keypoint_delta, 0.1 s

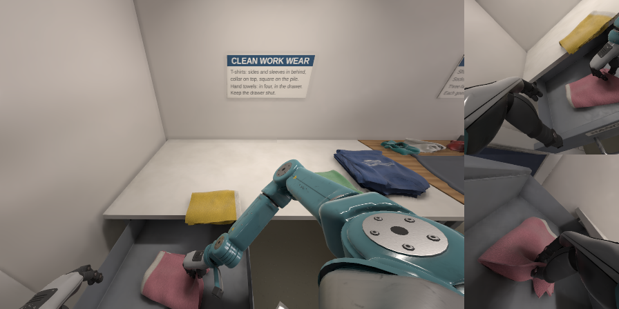R -129 648 265, -6 100 2, -96 -7 27, 2, tips 15 34 125, 22 51 125, 4 51 126. L -317 452 123, -2 100 8, 23 9 -97, 88, tips 15 5 125, 21 -98 125, 4 -98 126. Base. Head -45 30. Camera 1355, 0 50 87, 100 0 0

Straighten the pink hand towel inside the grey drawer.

R495507501504499500513501498t505541479i496476487m501486492 L500501500502500496499499505t500500500i500500500m500499500 B500500500
